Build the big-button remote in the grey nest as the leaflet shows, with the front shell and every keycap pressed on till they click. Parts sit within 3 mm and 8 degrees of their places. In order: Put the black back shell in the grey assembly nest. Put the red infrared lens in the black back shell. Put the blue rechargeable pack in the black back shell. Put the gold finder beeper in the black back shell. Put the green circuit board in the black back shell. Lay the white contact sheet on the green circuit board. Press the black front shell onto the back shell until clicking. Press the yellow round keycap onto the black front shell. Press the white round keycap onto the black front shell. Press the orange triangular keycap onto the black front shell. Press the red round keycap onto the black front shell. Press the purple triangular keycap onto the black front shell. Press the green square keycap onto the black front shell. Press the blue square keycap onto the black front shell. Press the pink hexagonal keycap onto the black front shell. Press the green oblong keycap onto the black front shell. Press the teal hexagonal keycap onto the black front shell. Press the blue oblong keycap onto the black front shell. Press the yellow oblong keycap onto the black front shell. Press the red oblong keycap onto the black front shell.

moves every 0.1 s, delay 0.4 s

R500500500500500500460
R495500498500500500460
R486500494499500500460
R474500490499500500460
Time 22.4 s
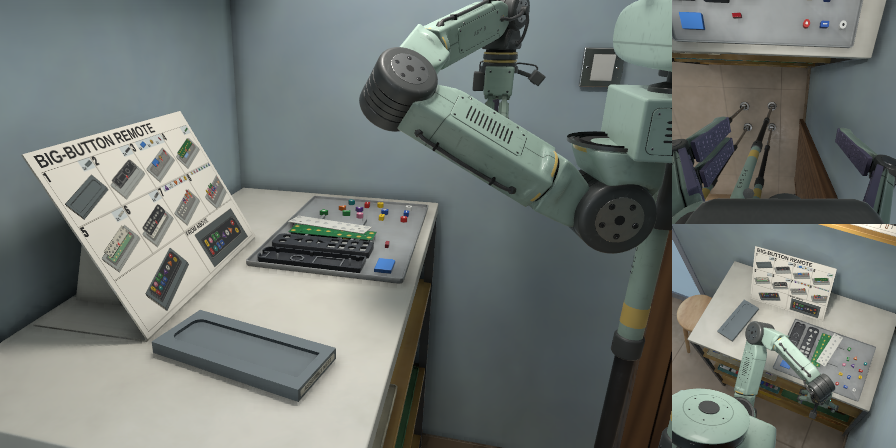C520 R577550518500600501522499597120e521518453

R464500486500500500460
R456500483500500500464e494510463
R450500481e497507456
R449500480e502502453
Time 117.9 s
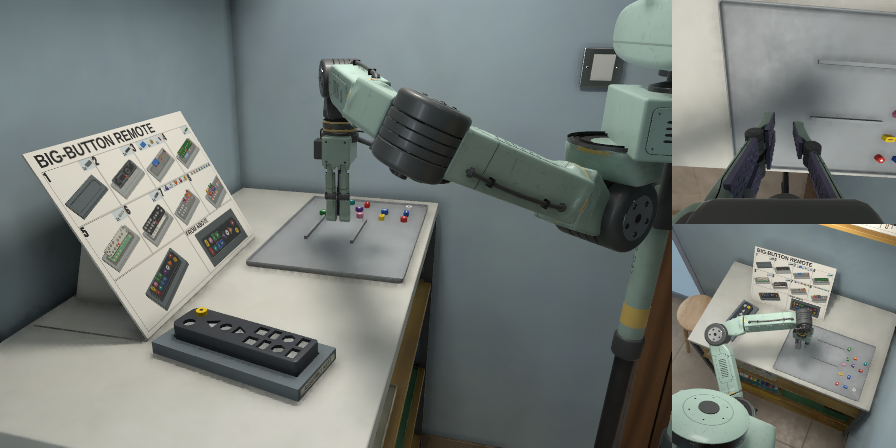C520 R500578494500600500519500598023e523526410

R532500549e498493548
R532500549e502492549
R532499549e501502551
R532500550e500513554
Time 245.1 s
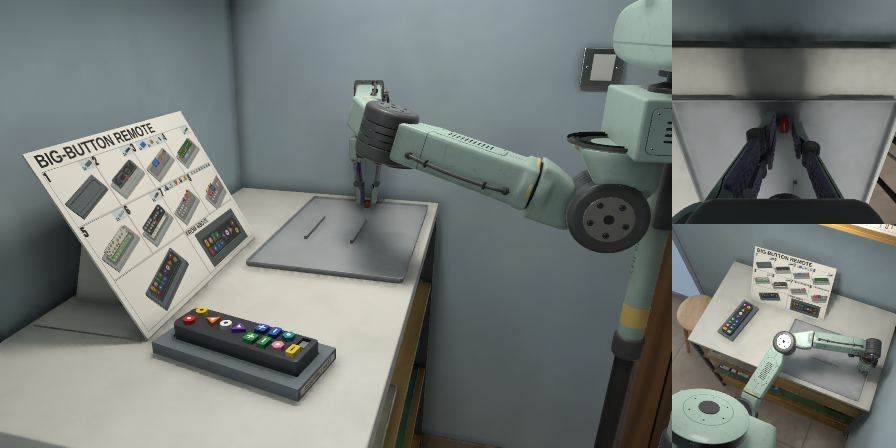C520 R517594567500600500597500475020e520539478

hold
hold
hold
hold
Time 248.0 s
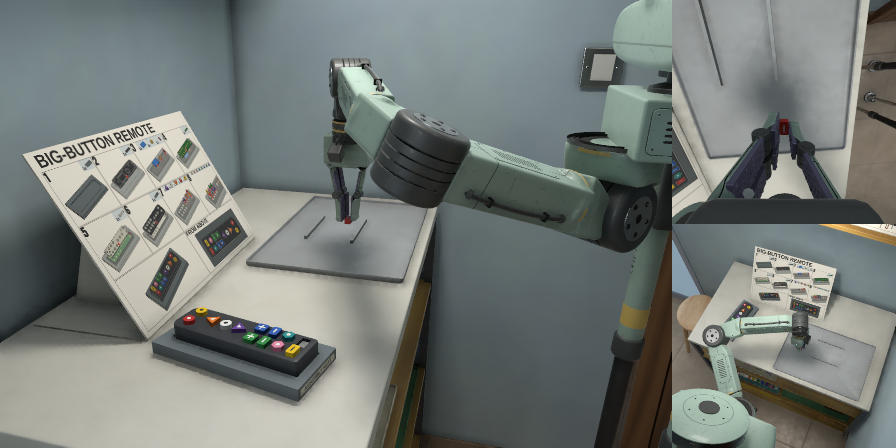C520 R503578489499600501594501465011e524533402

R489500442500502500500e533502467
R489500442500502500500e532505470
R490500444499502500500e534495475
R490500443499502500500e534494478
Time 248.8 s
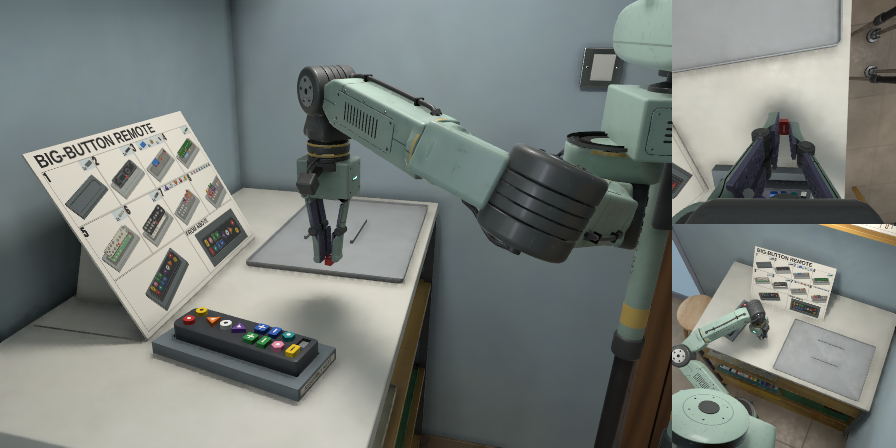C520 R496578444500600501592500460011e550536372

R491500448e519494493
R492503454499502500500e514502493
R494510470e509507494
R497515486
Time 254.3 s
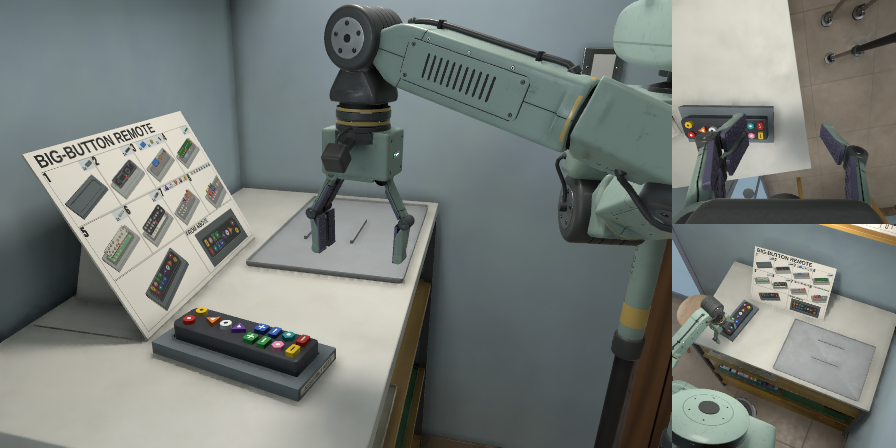C520 R508561404499600499590501456090e580528361

hold
hold
hold
hold
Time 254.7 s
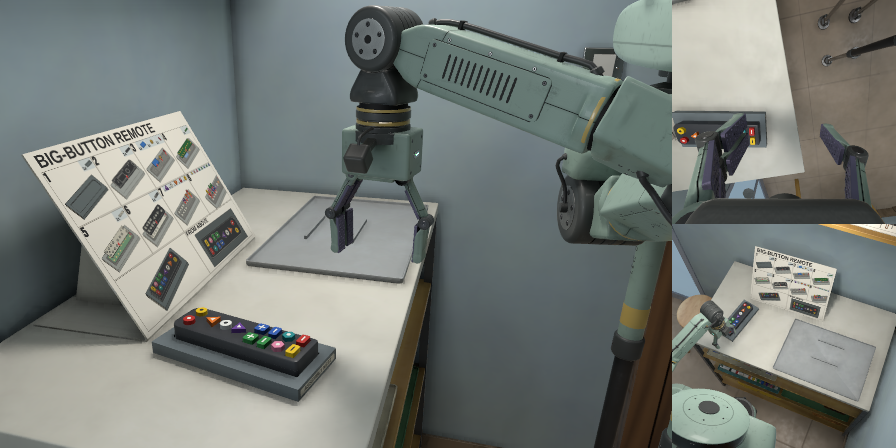C520 R512561405499600500590500457090e585528360

hold
hold
hold
hold
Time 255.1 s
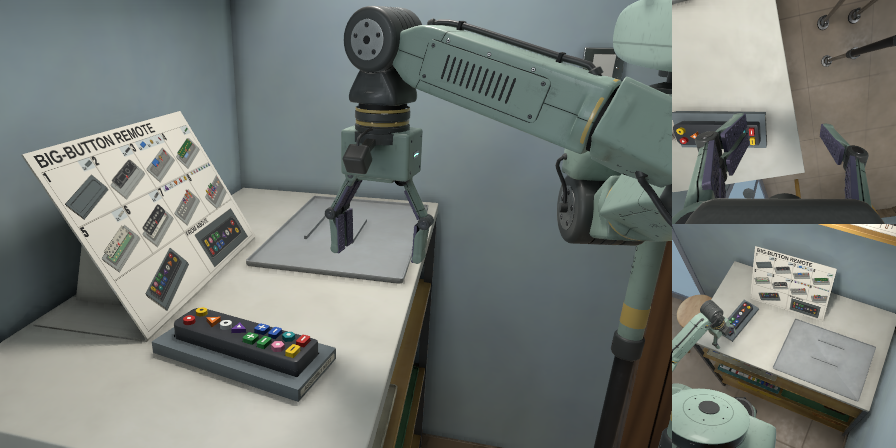C520 R512561405500600500590500456090e585528360

hold
hold
hold
hold
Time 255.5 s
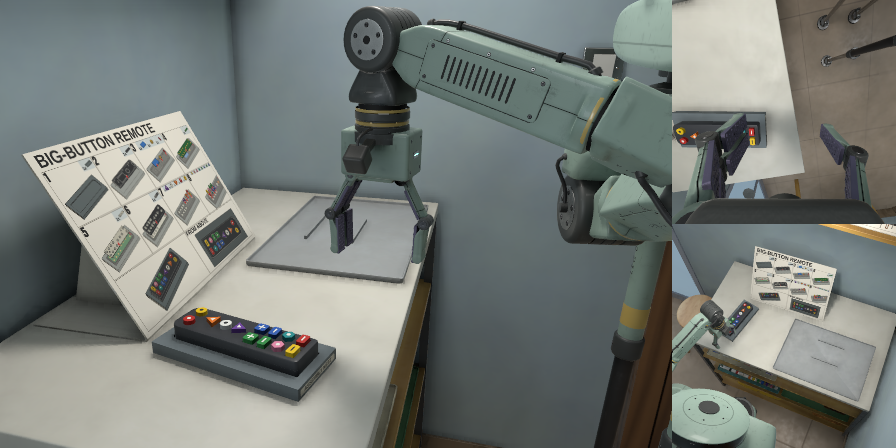C520 R512561405500600500590500457090e585528360

done
